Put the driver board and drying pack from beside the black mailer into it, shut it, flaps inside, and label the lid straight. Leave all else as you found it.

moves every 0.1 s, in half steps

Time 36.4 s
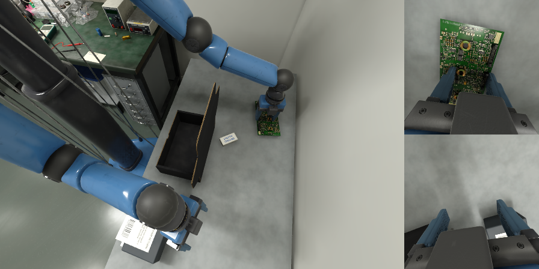C561 R491650258523597488456500410094e407616294 L565683369500600500400500507060e493592386

hold
L500500502500500500497
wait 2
L498492500
L498482500
L500468500500500500497
L498454500500500498500
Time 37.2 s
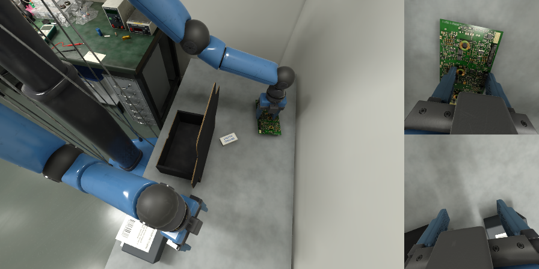C561 R491650258523597489456500410094e407616294 L565679369500600500400500507058e491595387

L490440503502496496497
L477432508505492494500
L465430513509486487500
L453434516510478481500
L446434521510474479500
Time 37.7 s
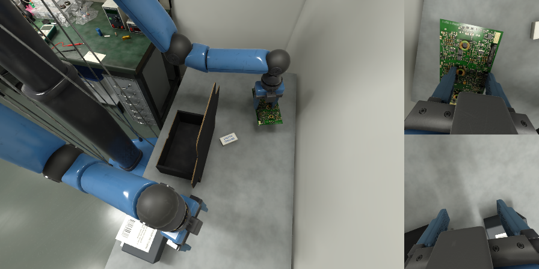C561 R491650258523597489456500410094e407616294 L557661371510599506401510496058e475608389

L438428523510472475500
L430420526509468469500
L426416528507468467500
L424414529507470467500
L422416527509472467500
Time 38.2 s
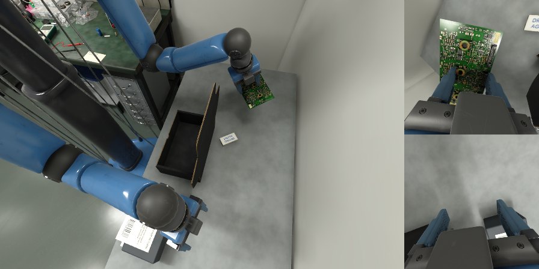C561 R491650258523597489456500410094e407616294 L540641378532593518411536473058e450618393

L420420525511470467500
L414424524511470465500
L408432522511472465500
L399448515509476467500
L392468505506484471500
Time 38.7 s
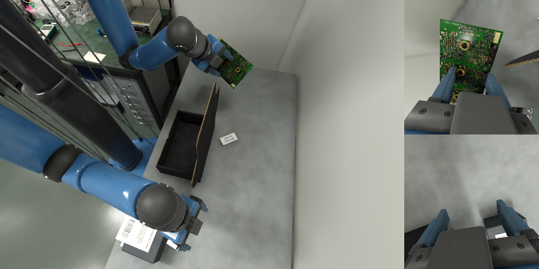C561 R491650258523597489456500410094e407616294 L516621384553577537437564457058e429621401

L393498493503498484500
L396528481500512496500
L409556464499524512500
L423576448500534526500
L440580433499540536500
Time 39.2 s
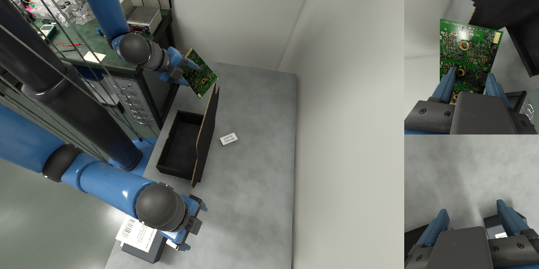C561 R491650258523597488456500410094e407616294 L488626379559574532436567463058e417618422

L457576421496540543500
L468570412496540545500
L476562408494542545500
L482556405492542545500
L486552405492542543500
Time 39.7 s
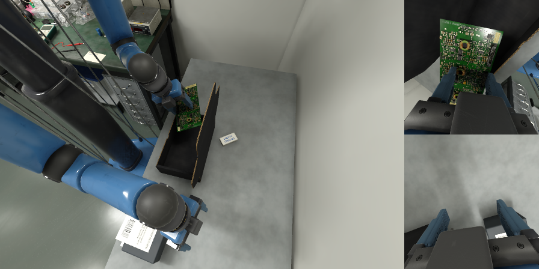C561 R491650258523597488456500410094e407616294 L478645357534594511407535492058e422620413

L490546411493540541500
L491542418493536539500
L493532438495528531500
L495518462498518518500
L496508482499508508500
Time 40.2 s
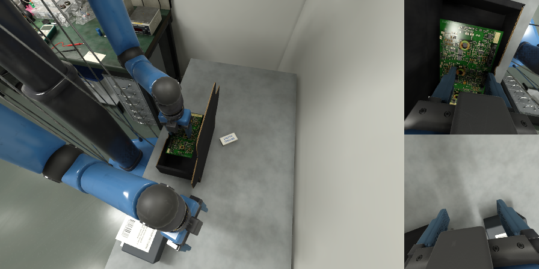C561 R491650257523597489456500410094e407616294 L475657336501600500403501523058e431621398

hold
L500500500
hold
L500502500
L500510500
